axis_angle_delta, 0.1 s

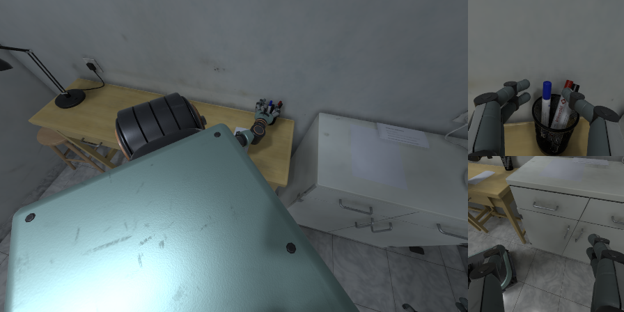R 497 -328 147, 37 70 -61, 90 -44 3, 126, tips 0 -75 146, 12 74 147, -12 74 147. L 578 545 125, 79 60 -10, 61 -79 -2, 49, tips 0 34 145, 12 -33 146, -12 -33 146. Camera 86 58 741, 25 44 -86, 87 -50 0

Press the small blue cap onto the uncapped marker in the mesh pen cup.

right position: 0.0 0.0 0.0; rotation: -0.10 -0.99 -0.06 0.1
left position: -1.0 -0.8 0.7; gripper: 5.0; thumb: 0.0 0.0 0.0; index: 0.0 0.0 0.0; middle: 0.0 -0.1 0.0
